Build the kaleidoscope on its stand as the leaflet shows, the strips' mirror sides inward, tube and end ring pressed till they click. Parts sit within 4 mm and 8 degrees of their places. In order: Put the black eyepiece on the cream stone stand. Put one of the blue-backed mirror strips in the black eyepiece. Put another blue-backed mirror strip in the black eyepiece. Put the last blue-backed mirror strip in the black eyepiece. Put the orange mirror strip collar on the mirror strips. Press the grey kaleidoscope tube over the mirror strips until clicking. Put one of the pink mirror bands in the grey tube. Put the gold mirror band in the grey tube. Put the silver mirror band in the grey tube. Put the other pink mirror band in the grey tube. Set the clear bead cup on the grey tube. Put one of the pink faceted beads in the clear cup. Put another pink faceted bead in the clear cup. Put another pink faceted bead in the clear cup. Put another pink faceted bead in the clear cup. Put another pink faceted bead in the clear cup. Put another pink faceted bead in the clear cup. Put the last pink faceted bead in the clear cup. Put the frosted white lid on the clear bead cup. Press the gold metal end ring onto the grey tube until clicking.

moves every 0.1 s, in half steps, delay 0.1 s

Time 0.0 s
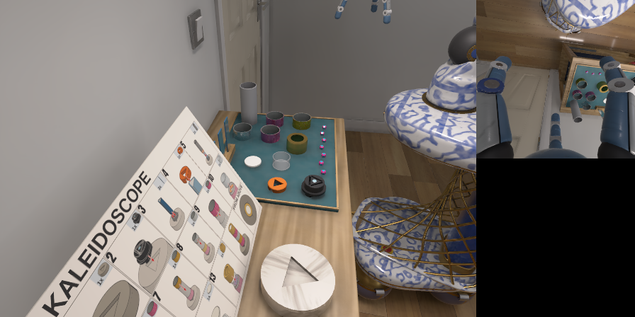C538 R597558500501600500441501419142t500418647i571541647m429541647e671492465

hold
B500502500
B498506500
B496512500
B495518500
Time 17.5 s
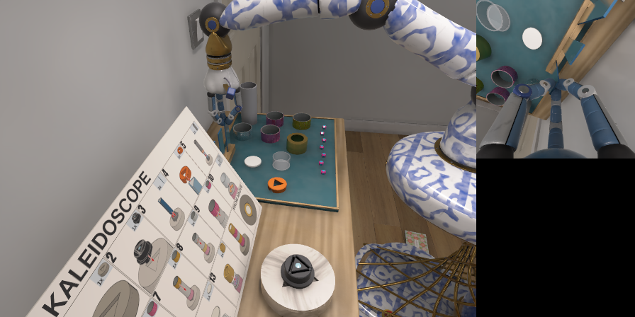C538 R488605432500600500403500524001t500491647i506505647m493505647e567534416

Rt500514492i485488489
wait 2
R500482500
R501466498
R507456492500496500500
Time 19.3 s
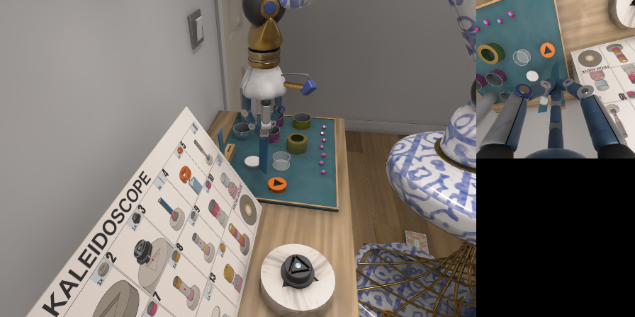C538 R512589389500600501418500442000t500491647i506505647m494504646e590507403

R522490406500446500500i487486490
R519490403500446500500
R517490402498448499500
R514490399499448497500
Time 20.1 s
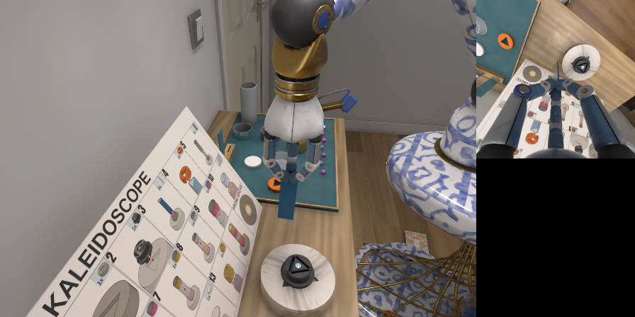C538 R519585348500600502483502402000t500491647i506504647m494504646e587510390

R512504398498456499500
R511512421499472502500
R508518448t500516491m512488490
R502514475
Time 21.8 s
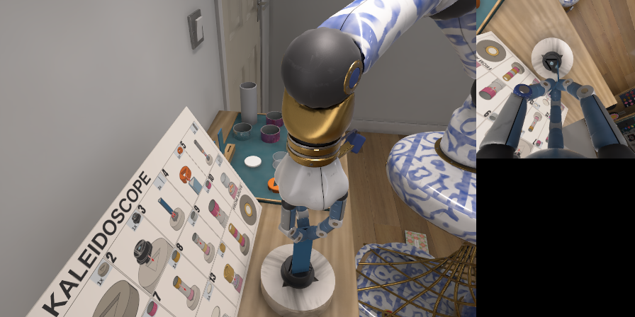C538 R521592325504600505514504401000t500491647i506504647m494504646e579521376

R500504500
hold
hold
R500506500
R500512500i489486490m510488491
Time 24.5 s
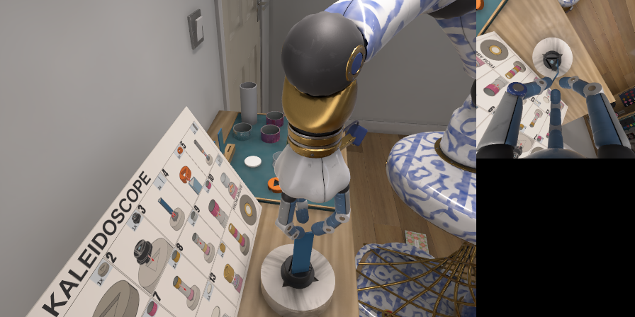C538 R521588325504600505514504401014t500485647i513508646m487507647e579520376

R476480564499530502500
R470486581501542503500
R466490590501548503500m499500500
R465494589499550502500
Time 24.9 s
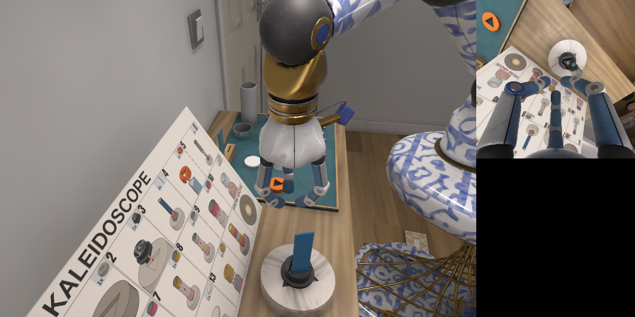C538 R516585337503600504494504400020t500482647i516509646m485509647e580517382

R465498589499550502500
R465498587501550503500
R468498584501550503500
R469498582501550503500
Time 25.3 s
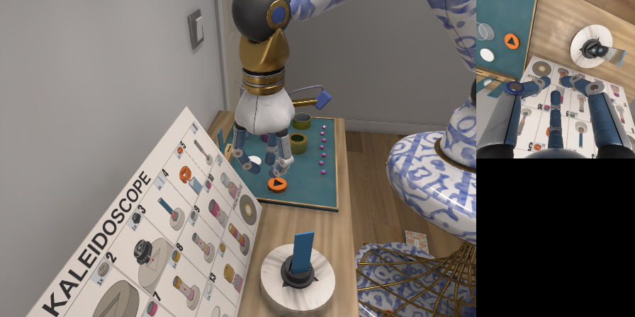C538 R508584358503600503455504411020t500482647i516509646m484509647e580516389

R469498582501550503500
R470500581501550503500
R470500581499550502500
R468498580499550502500
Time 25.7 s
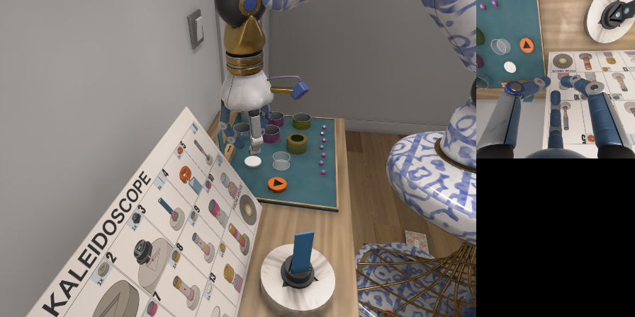C538 R502584375502600502426503433020t500482647i516509646m484509647e579516395

R467498582501550503500
R469500582501550503500
R469502582499550502500
R468504584499550502500
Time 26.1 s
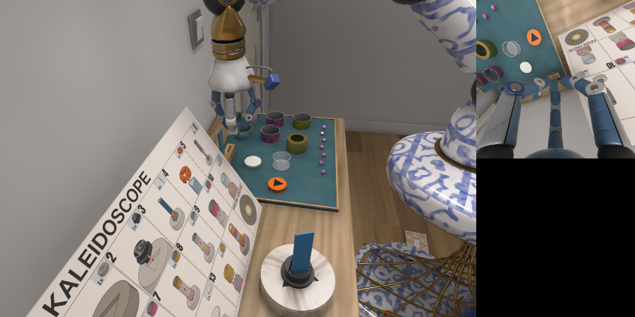C538 R495584392501600501406502465020t500482647i516509646m484509647e576520400

R466508586501550503500
R466516586501550503500
R469530582499548502500
R472542573499544502500
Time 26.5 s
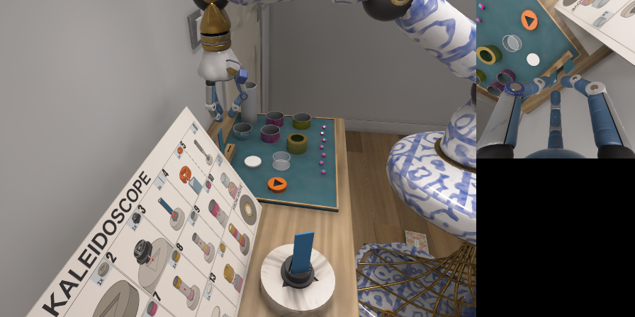C538 R488586410501600500400501501020t500482647i516509646m484509647e570528406

R481548548499536502500
R490544524499526502500
R497526509
R499508504502504501500
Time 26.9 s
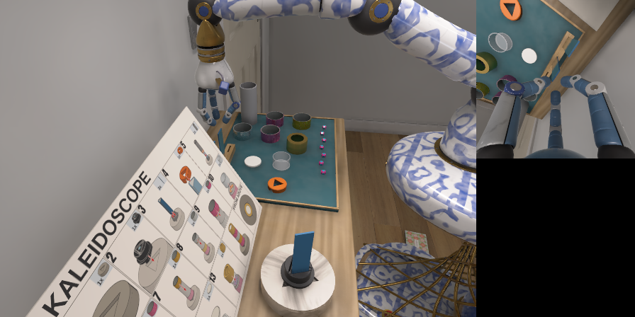C538 R485595418500600499403501523020t500482647i516509646m484509647e566535410

R500500500
hold
hold
hold
hold
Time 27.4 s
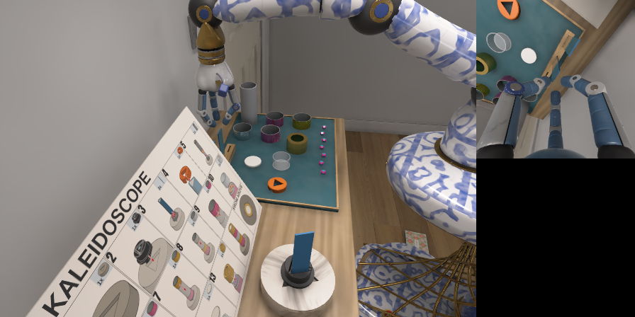C538 R485596419500600500403500525020t500482647i516509646m484509647e566535410

hold
R499514497
R496526494500498500500
R496530494
R499526497
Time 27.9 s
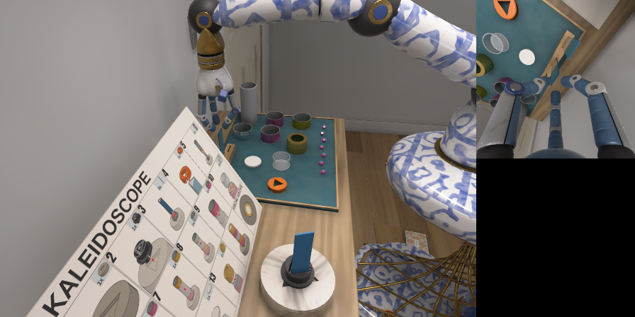C538 R484600418500600500403500524020t500482647i516509646m484509647e565535410

R500522500
R499518502
R500512500
hold
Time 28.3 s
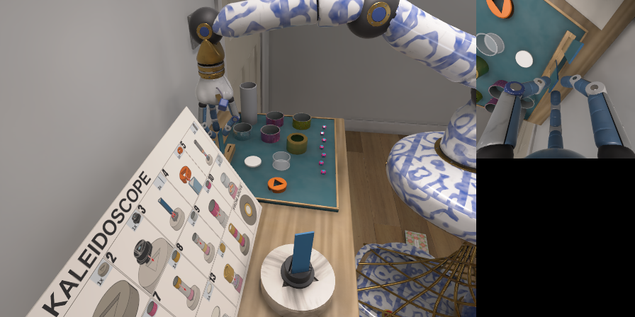C538 R484604418500600500403500524020t500482647i516509646m484509647e565536410

hold
hold
Rt500503500i498499500m503498500
Rt500505500i496498500m505497500
Rt500505500
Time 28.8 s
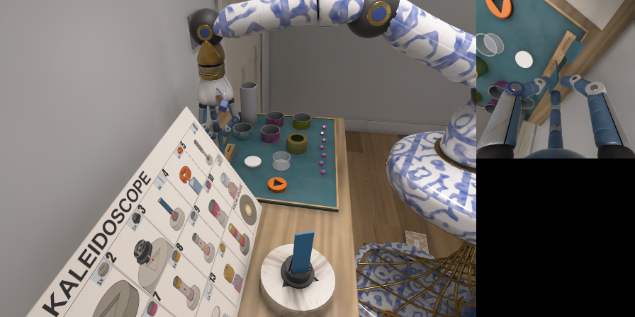C538 R484604418500600500403500524017t500484647i515509646m486508647e565536410

Rt500505500i496498500m505497500
Rt500505500i496498500m505497500
Rt500505500i496498500m505497500
Rt500500499i496497500m501499499
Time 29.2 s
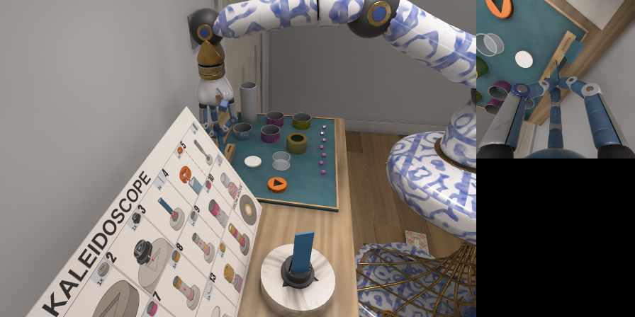C538 R484604418500600500403500524007t500489647i511506647m491506648e565536410

Ri495497500
Rt500500499i495497500
Rt500502499i499499499m502498499
Rt500507497i494496496m508495496
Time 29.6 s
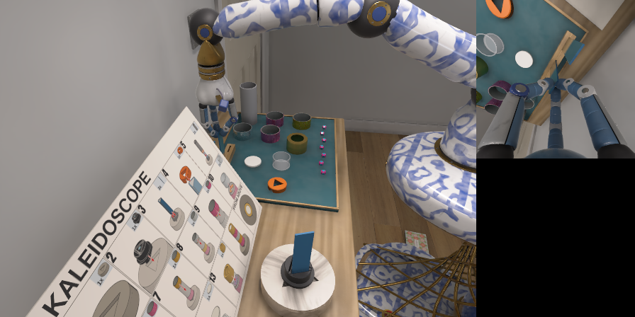C538 R484604418500600500403500524004t500488647i507505648m491505647e565536410

Rt500512494i489492491m514492491
Rt500514493i485490489m516490490
hold
Rm514491491
hold
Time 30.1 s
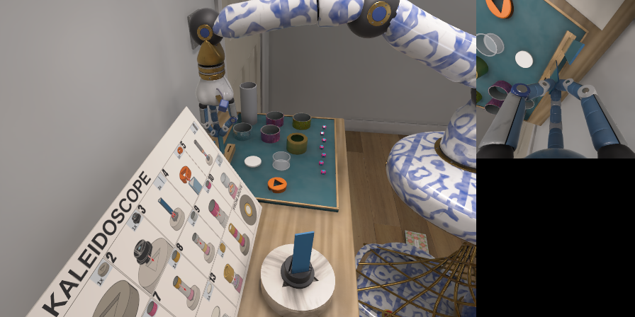C538 R484604418500600500403500524000t500490646i506504646m494504646e565536410

Rm513491491
R500498500
R500484500
R503468499
R511456493500506500500
R520456486500514500500
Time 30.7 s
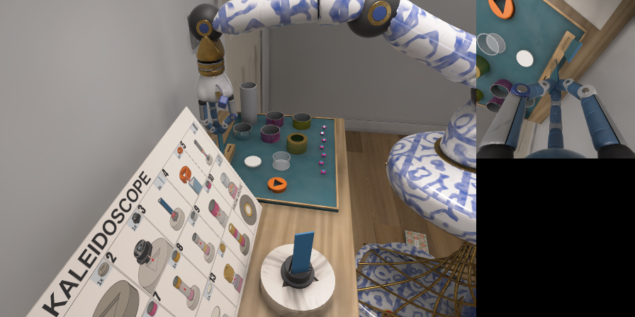C538 R484601418500600500403500524000t500490646i506504646m494504646e565536410

R540462470500530500500
R558472455498546499500
R567480449498554499500
R567486449498554499500t500513493i487490490m513490491
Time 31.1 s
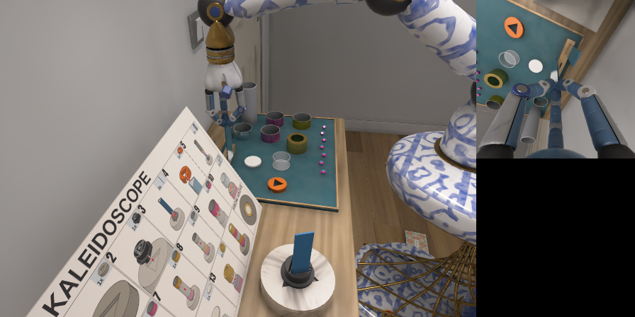C538 R492594412500600500410500543000t500490646i506504646m494504646e573523407

R561488447498554499500
R555488445499554497500
R548490442499554497500
R543490439501554498500i486491490m515491490
